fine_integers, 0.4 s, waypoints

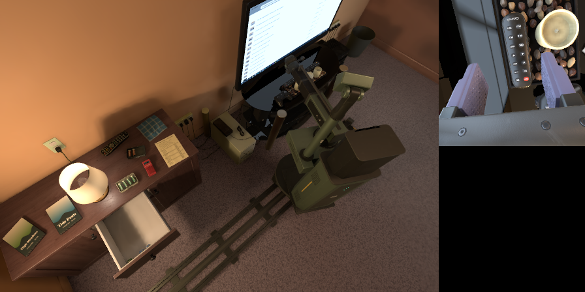R 695 -19 735, 23 -43 -87, -89 -46 0, 62. Base. Camera -567 837 2093, 46 -10 -88, -20 -98 1
69490,-1907,73511,24085,-14573,6241,6200,0,0,0

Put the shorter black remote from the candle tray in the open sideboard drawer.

69489,-1876,66749,23966,-14491,6449,6200,6,-21,0
